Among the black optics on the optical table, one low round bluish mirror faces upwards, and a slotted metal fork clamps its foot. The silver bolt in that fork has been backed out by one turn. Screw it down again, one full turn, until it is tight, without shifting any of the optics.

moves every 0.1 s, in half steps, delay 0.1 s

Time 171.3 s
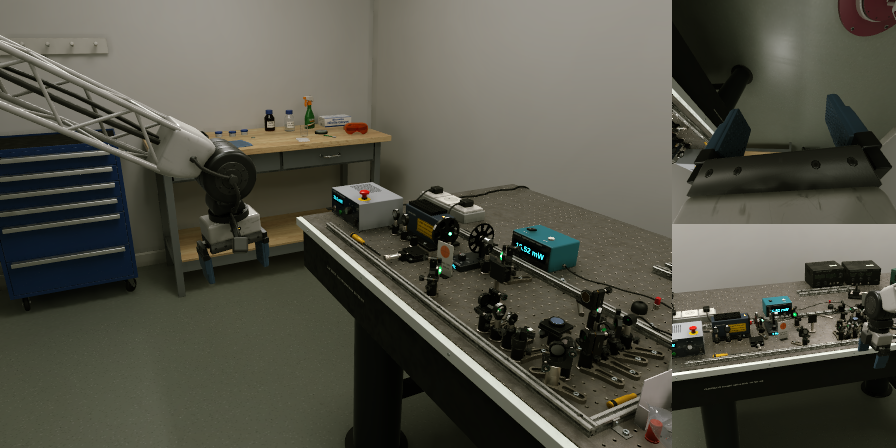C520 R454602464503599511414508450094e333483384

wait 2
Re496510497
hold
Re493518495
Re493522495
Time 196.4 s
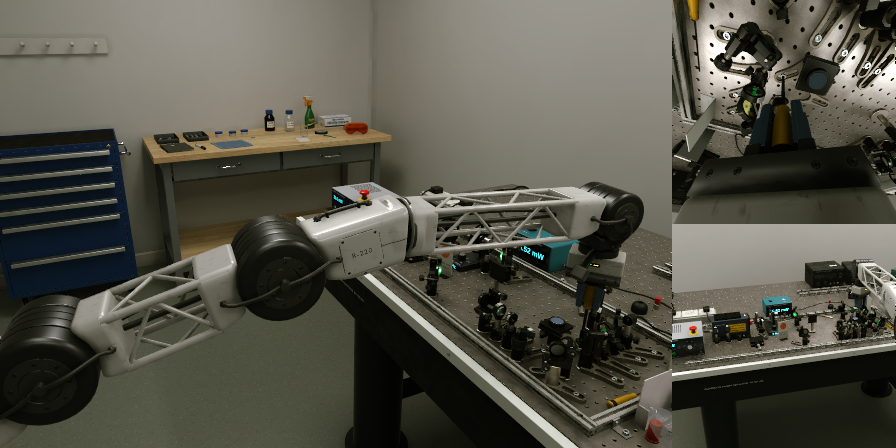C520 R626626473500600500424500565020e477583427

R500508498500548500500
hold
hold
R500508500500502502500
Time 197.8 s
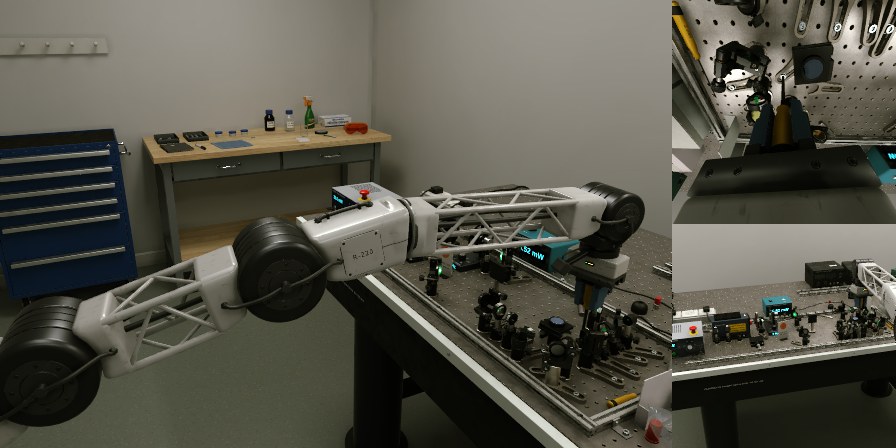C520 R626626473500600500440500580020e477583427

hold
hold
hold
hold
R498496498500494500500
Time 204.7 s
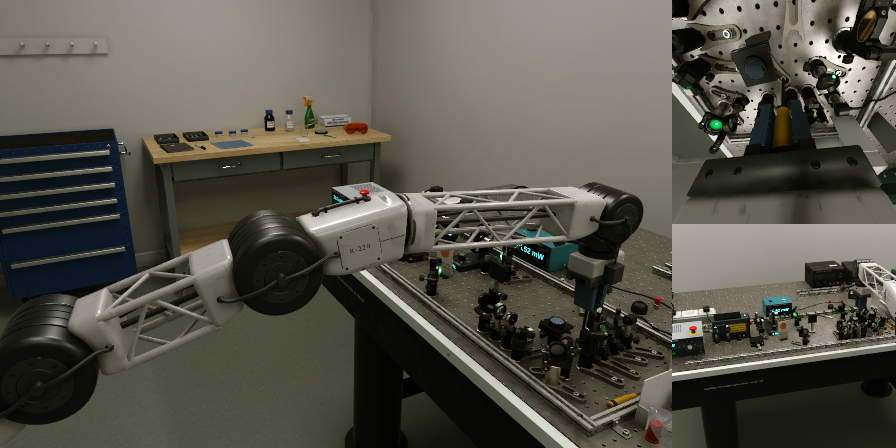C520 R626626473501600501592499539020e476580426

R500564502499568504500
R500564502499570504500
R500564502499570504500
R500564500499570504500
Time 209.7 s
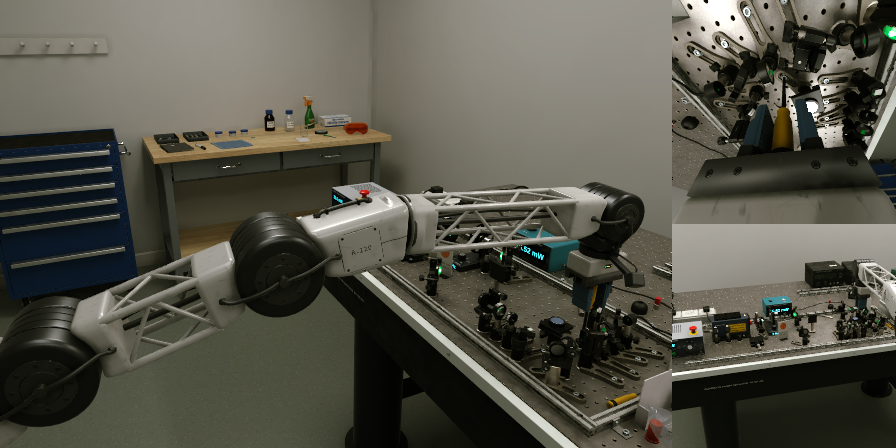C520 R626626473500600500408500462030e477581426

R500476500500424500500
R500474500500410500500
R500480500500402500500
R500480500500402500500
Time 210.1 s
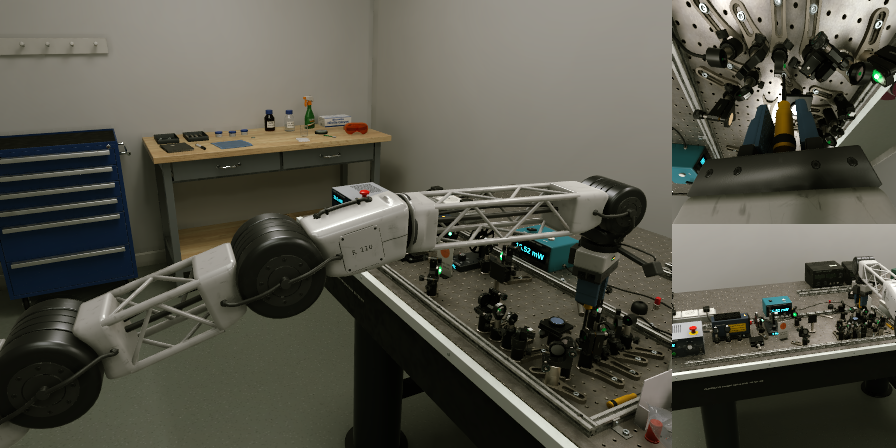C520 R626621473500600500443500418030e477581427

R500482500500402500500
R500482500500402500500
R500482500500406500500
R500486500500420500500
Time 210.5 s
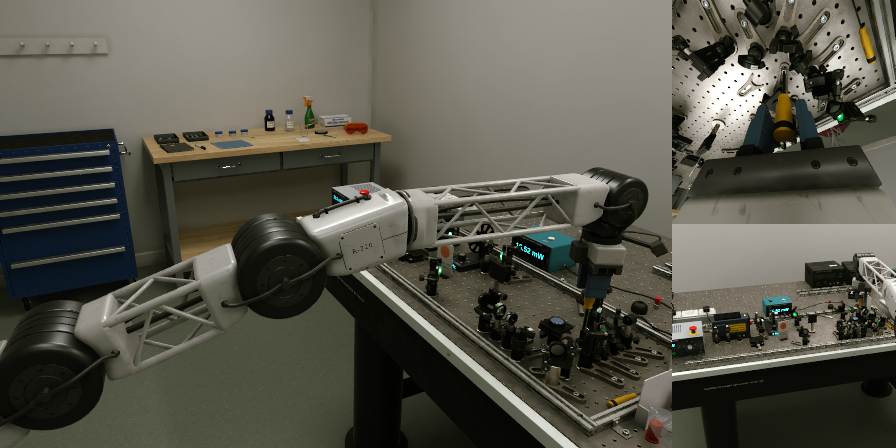C520 R626617473500600500510500401030e477581427

R500490500500440500500
R500494500500468500500
hold
hold
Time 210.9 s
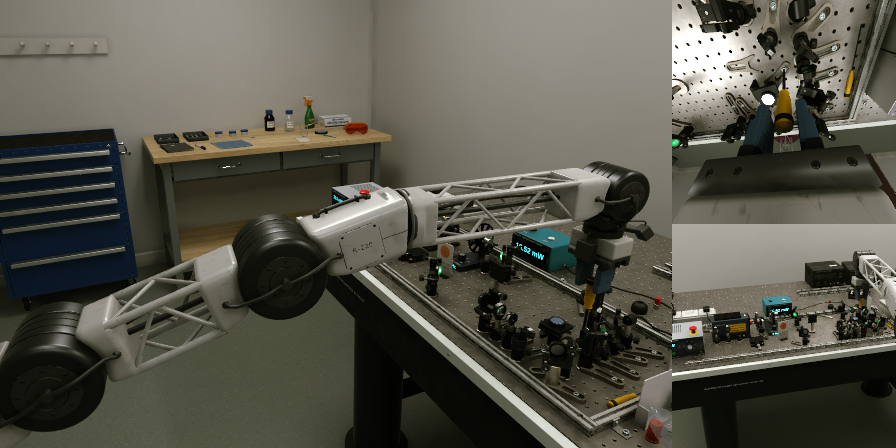C520 R626615473500600500545500411030e477582427

R500500502500500500497
hold
R500498500
hold
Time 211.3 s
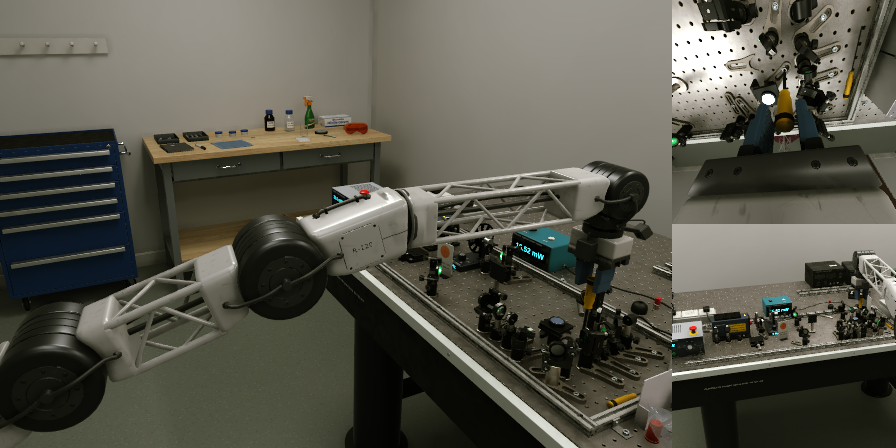C520 R626615473500600500545500411027e477582427

R500498500500502500497
hold
R500500500500500500497
hold
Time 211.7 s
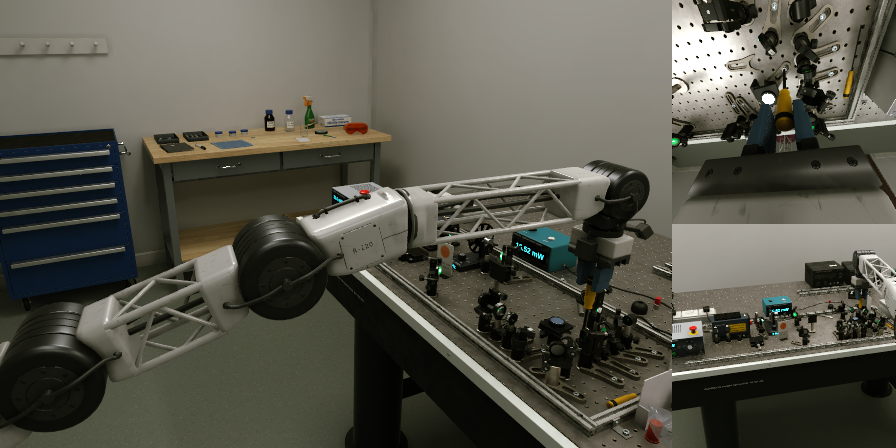C520 R626615473500600500544500410021e477582427

R500500500500500500497
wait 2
R500496500500500500497
R500488500
R498474500500500498500
R494454497501498494500
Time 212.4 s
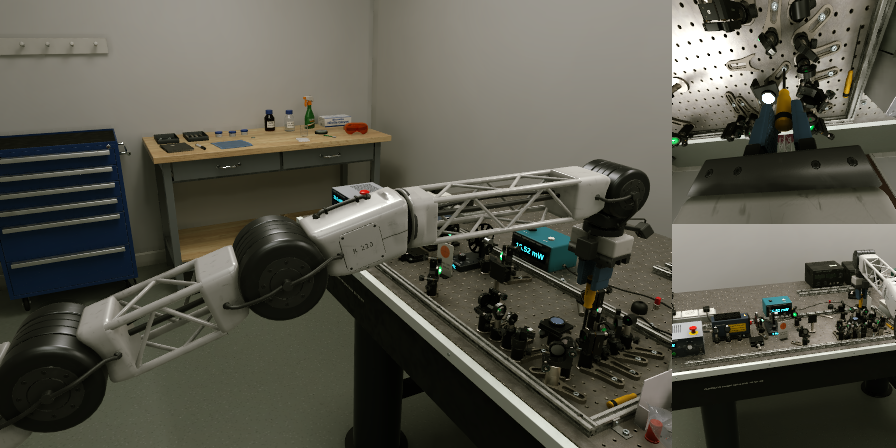C520 R626614473500600500544500410020e477581427

R486430496503496490500
R478422495506492485500
R471424494507488479500e428362478
R464426495505484474500e416350477
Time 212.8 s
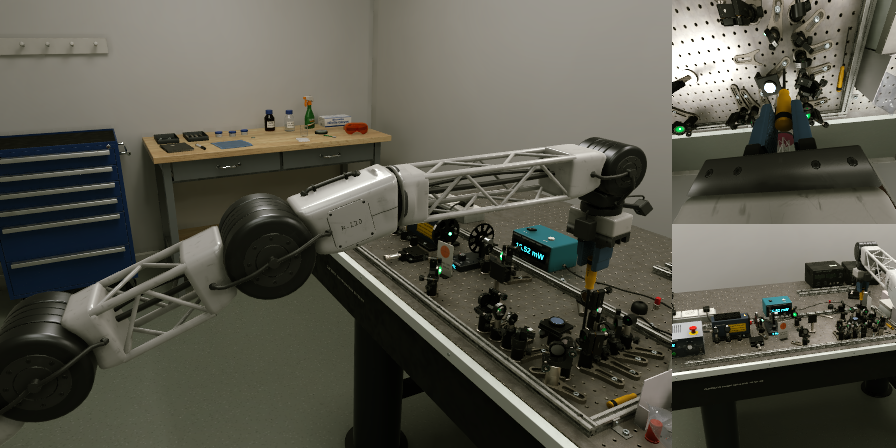C520 R623600472509600503548499412020e467561424

R455438504506478471500e406352479
R441452516506474469500
R430460525505472466500
R422474538504474468500
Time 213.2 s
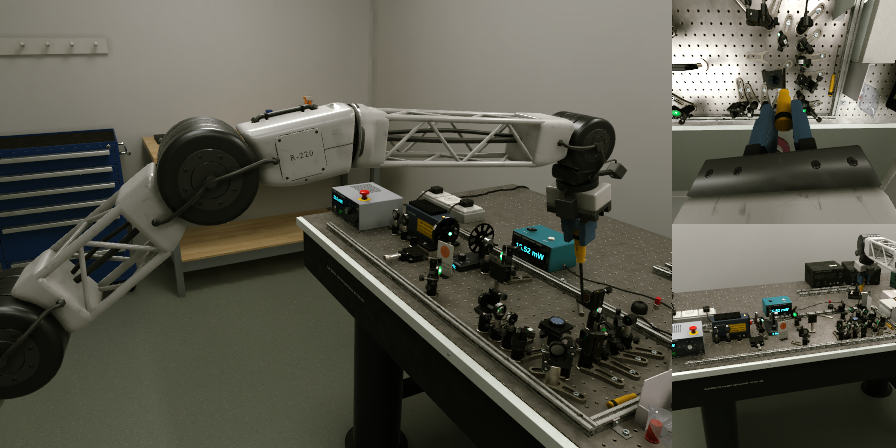C520 R612588474529595510561490421020e446532420

R415486549504474468500
R407496562504474468500
R397496573503472464500
R394502583501472464500
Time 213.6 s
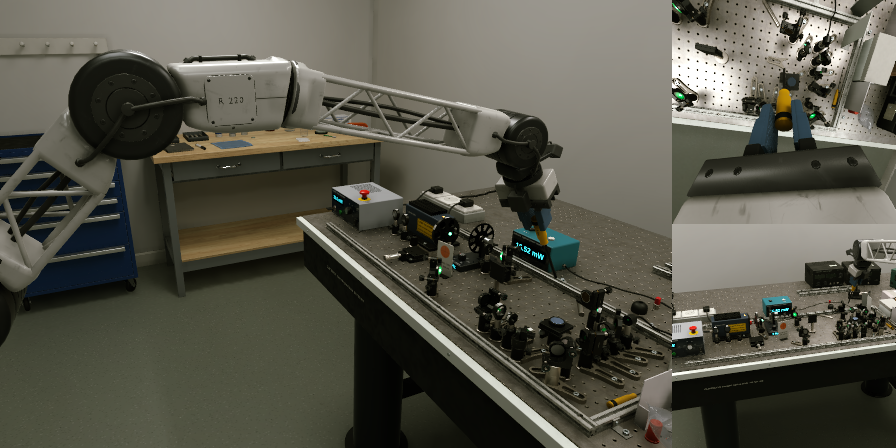C520 R594585485548585520571476434020e424513419

R397504587498472469500
R405504590495472479500e433458515
R415500593494474487500
R422502597491474491500
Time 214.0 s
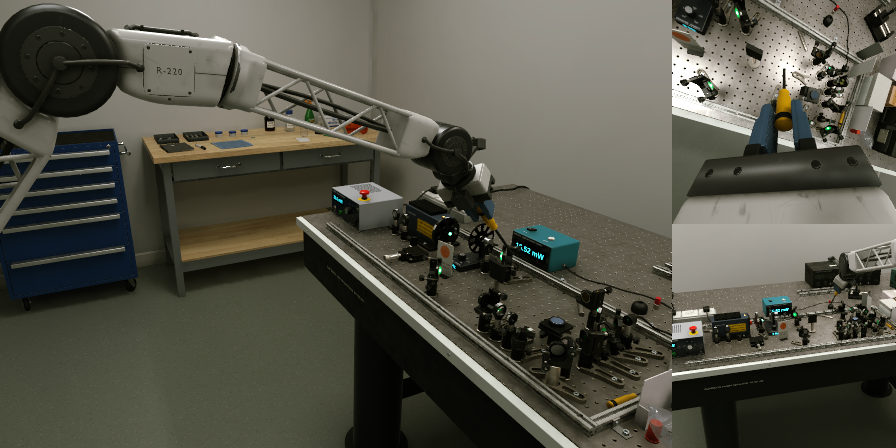C520 R573586503559575530576460449020e408504422

R424498597491474493500
R424500597491474495500
R426498597491474495500
R428500601486474496500
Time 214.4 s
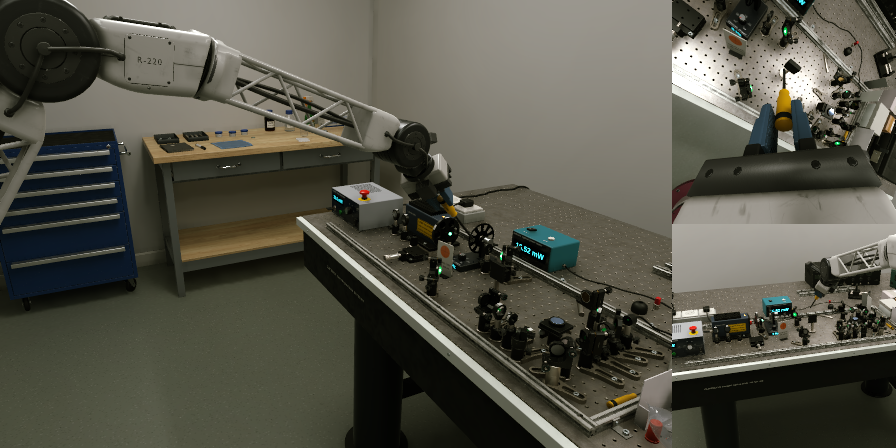C520 R557586524557574535582453467020e401502428

R429498609480476499500
R431496620473478502500
R436494631463478507500
R441492639456480510500
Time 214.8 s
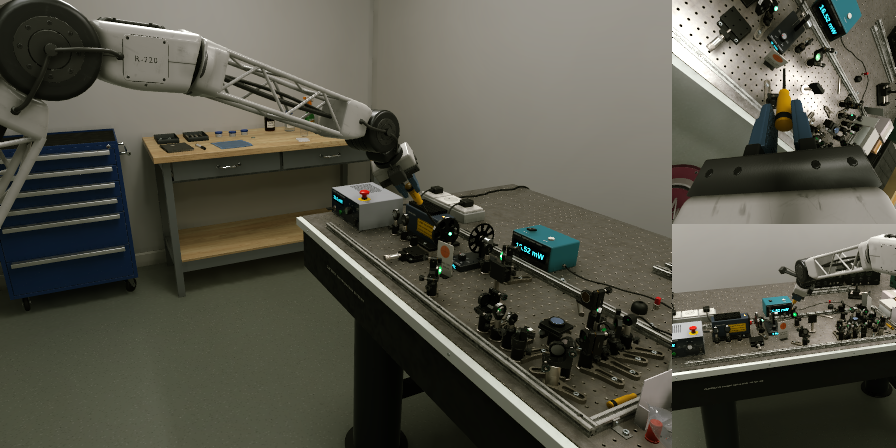C520 R542586548551580532586450490020e400505440

R445496642452482514500
R451500637453482516500
R459508624457484516500
R465514610462486515500
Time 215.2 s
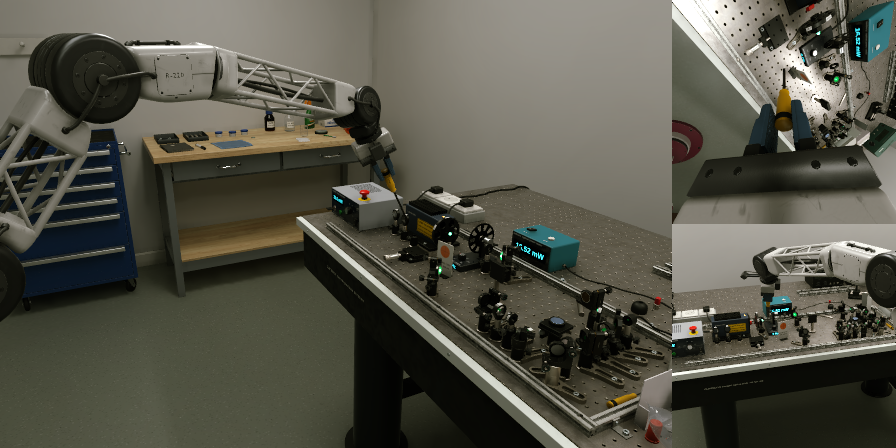C520 R531585577539592509590460518020e406521463

R473528599464486515500
R480546590464486515500
R492572574462486515500
R502588557464488515500
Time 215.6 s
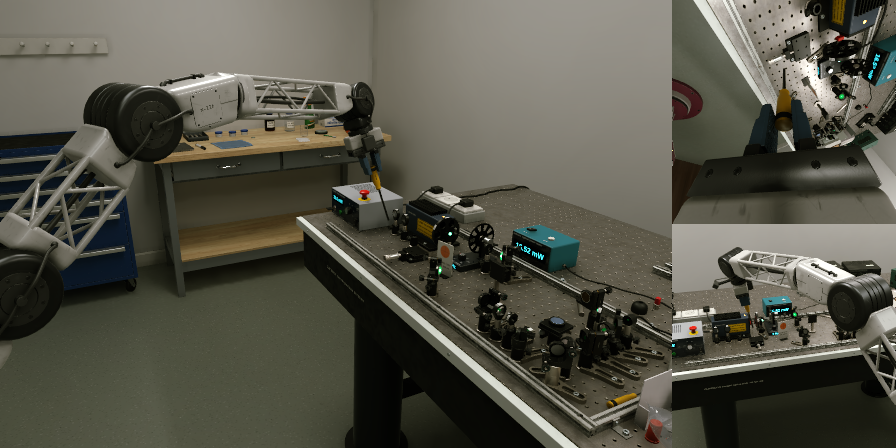C520 R526592597528595486591478536020e414545486

R511594540468490514500
R512590530472492512500
R509570521479494509500
R508550513487496506500
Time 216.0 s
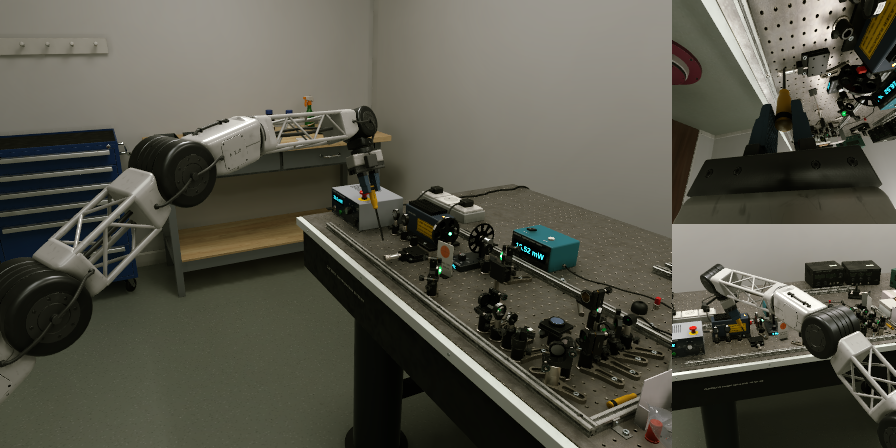C520 R528610605521592467589496545020e421570500

R505526509494496503500
hold
R500502500498500500500
R500498498
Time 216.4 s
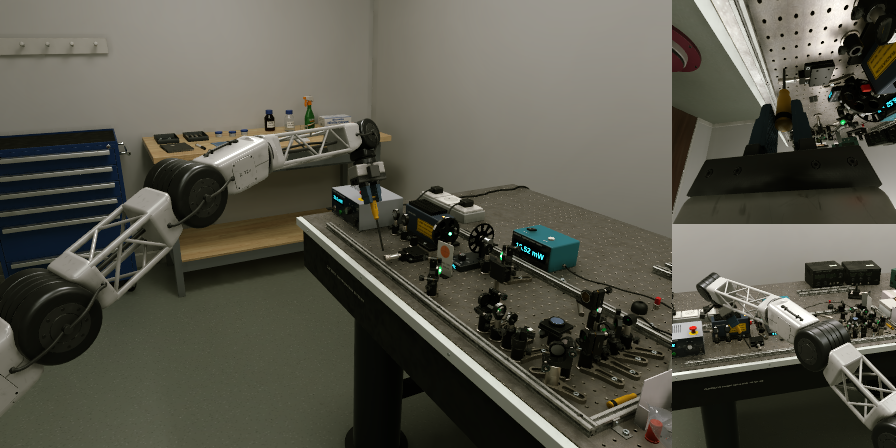C520 R528615607519591463588500547020e423575502

hold
R500502500
R499508504496500497500
R494520511493500495500
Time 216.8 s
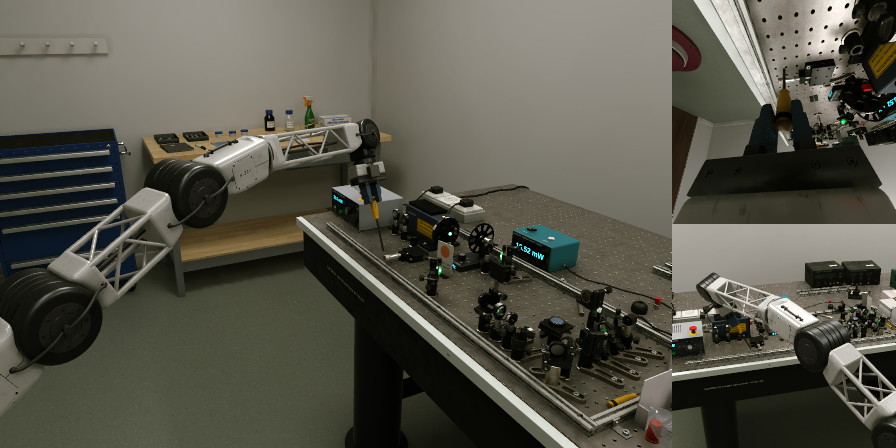C520 R528615607520590462588500547020e422576503

R487536524493500495500
R481544534
R476554543509500505500
R475554549522500513500
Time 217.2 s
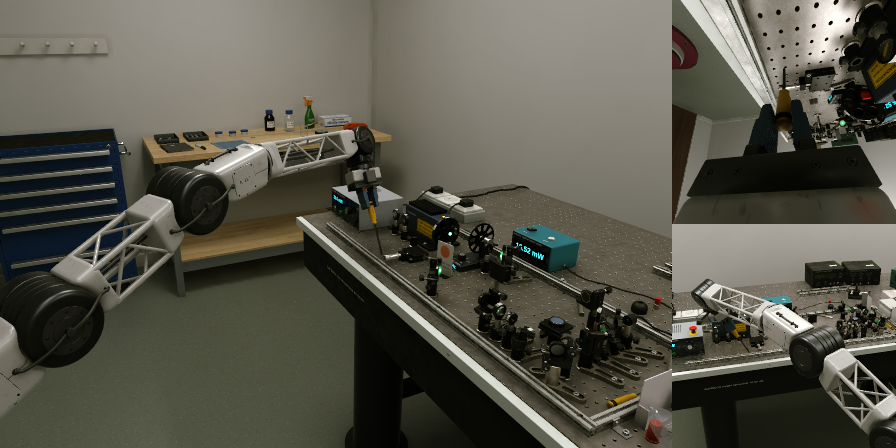C520 R525623612522589459588500547021e421583507

R478552545536500519500
R478556541541500522500
R481556536541500522500
R482560532538500521500
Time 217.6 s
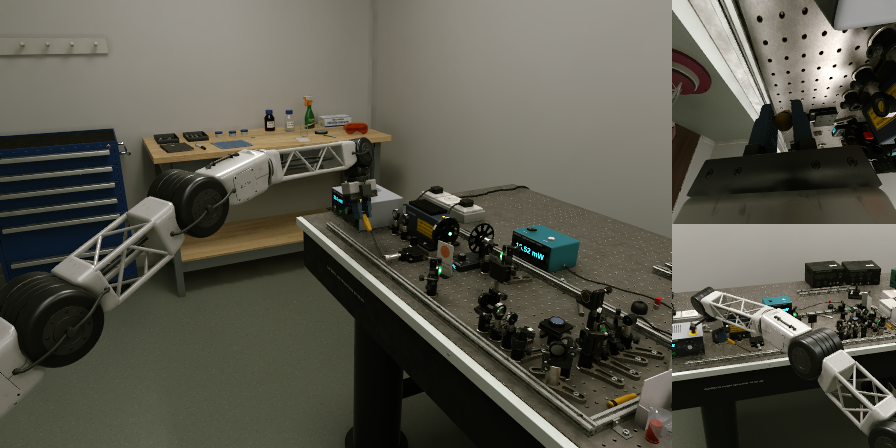C520 R521634622510598482588500547021e422580505

R487560524528500516500
R489554519517500508500
R492548513509500505500
R497536508
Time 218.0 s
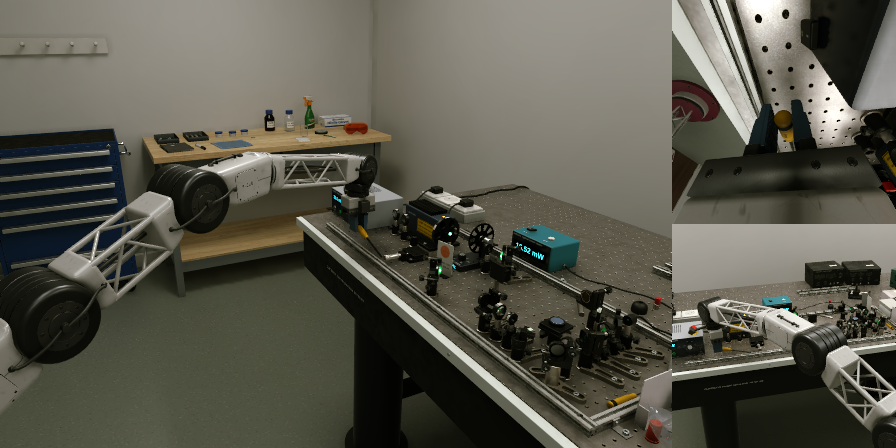C520 R518647627500600499588500547021e423579504

R499526504
R498522502
R500514502
R500510502
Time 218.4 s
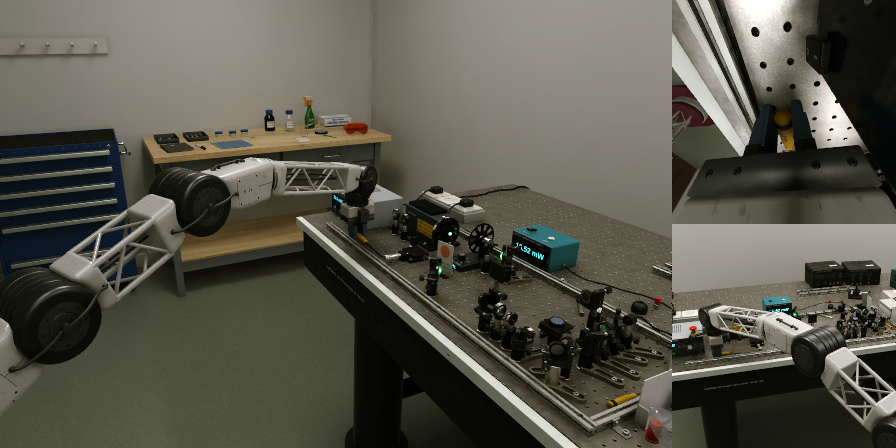C520 R517652628500600500588500547020e423581505

hold
hold
hold
R500500500500500500507
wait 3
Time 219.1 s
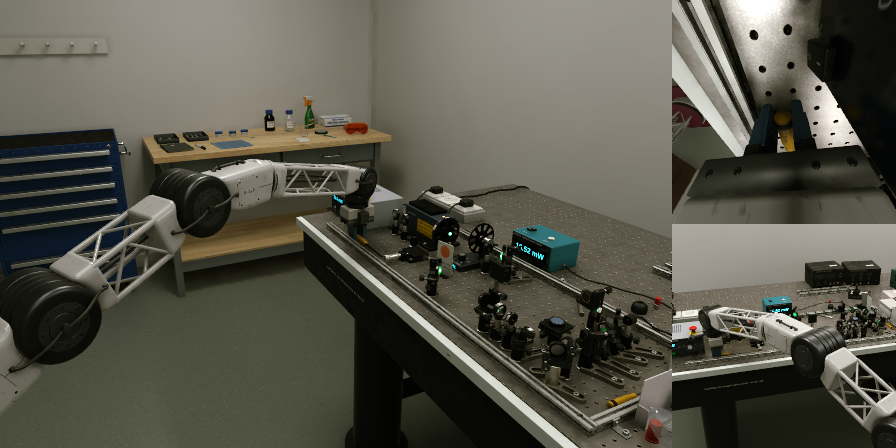C520 R517653628500600500588500547020e423581505

hold
hold
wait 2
R500496500
R500488500
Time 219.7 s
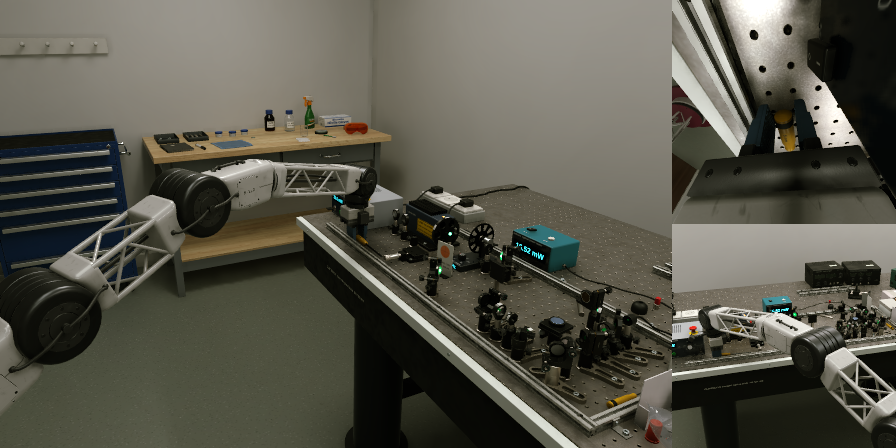C520 R517653628500600500588500547027e423581505

R500472500
R500458500
R500440500
R500426498500500498500
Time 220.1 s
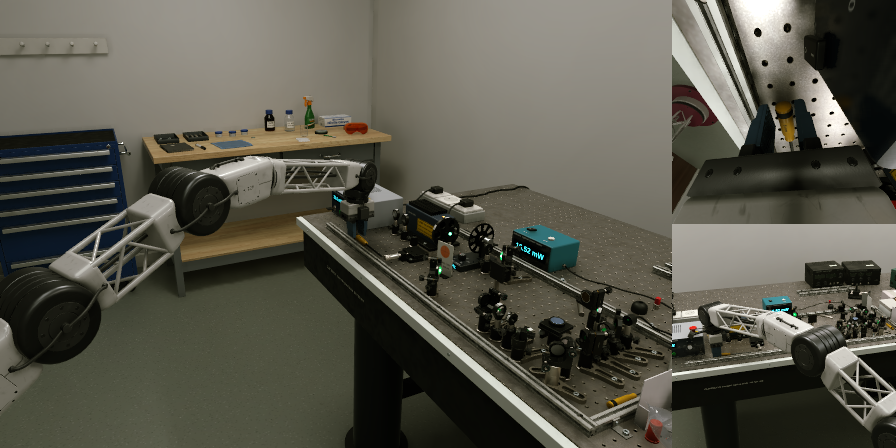C520 R517646628500600500588500547027e423579504

R497416496505500495500
R493414491511500491500
R488418482520500487500
R483428476527500479500
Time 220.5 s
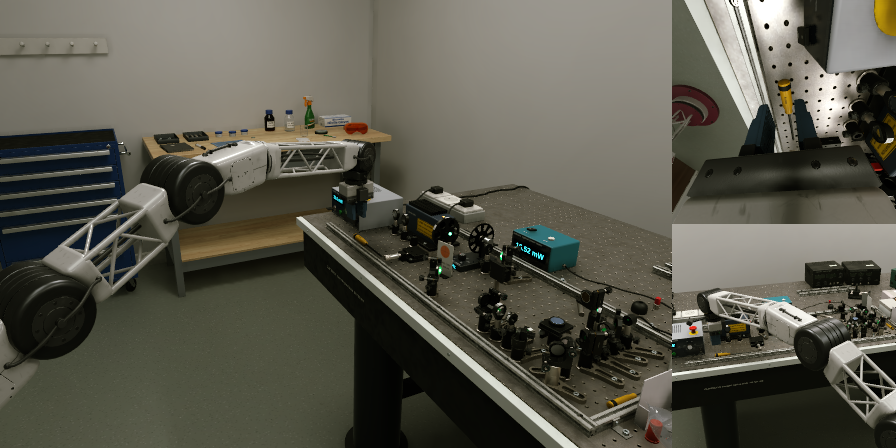C520 R516629626504600506588493547027e418564498

R478436471534500474500
R474442468536500473500
R473442464538500471500
R473440464540500471500
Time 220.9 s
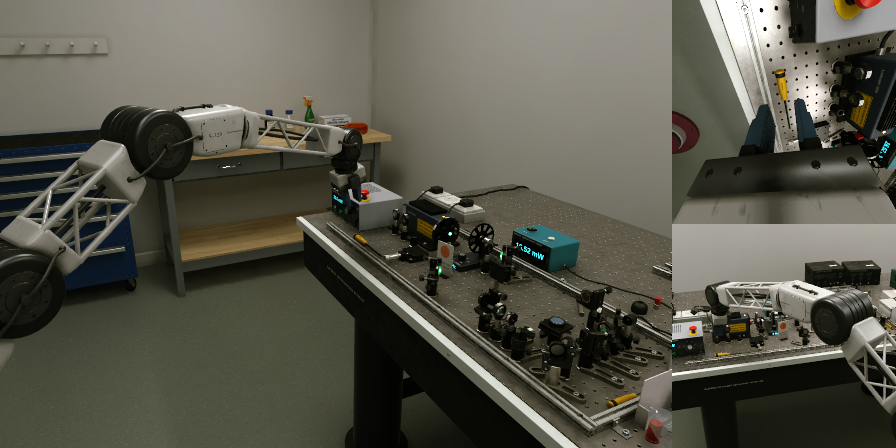C520 R512616620522593529585467542027e406536482

R476448469536500473500
R479456473529500478500e457426446
R485468480520500485500
R492480487513500490500
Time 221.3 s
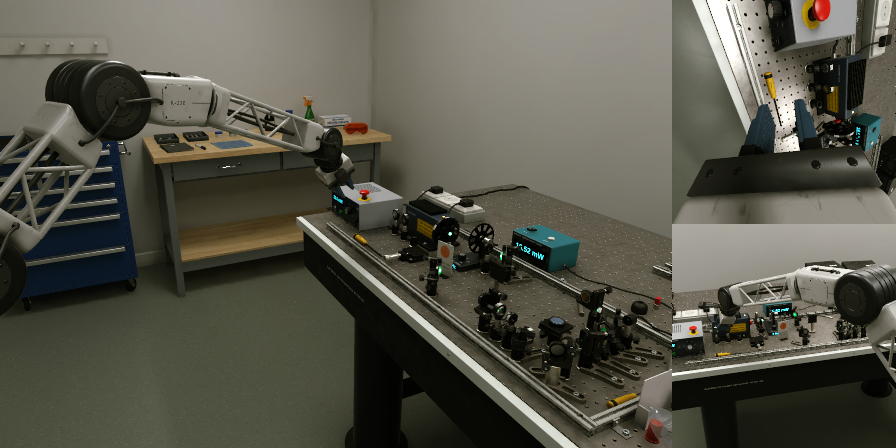C520 R507606614538578550576443531027e396520470

R497492494507500495500
R498498498
hold
hold
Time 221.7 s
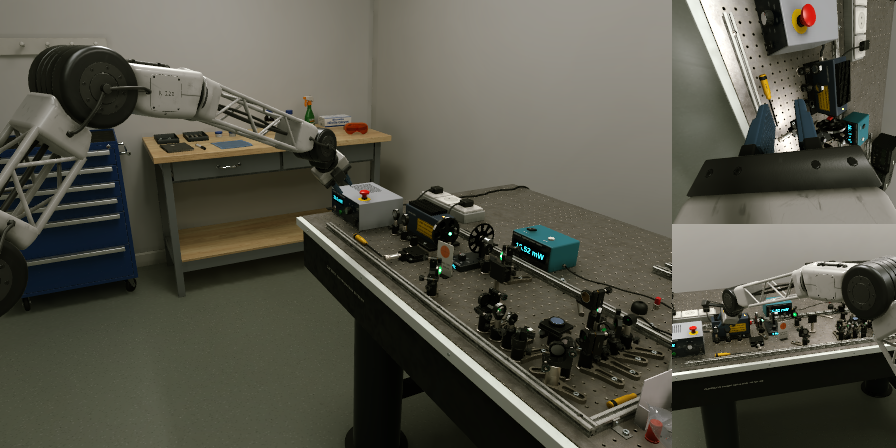C520 R506604613540574553574439528027e395518468

hold
hold
hold
hold
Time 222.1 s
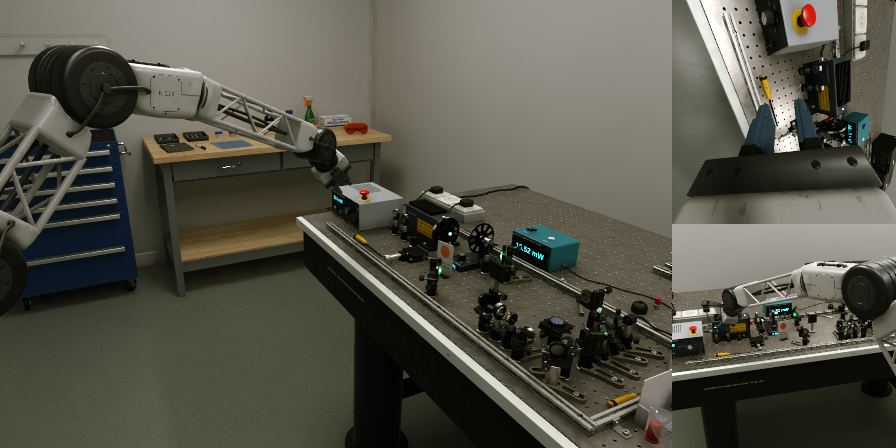C520 R506604613540574553574439528027e395519468

hold
hold
hold
hold
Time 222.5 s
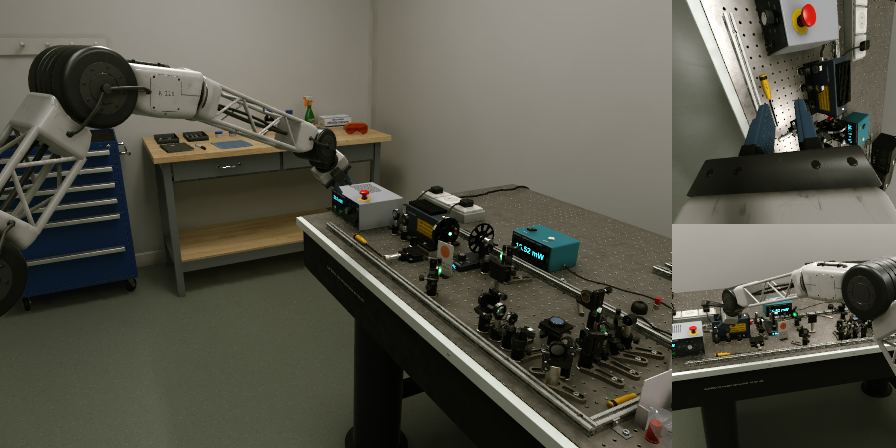C520 R506604613540575553574440528027e395519468

done
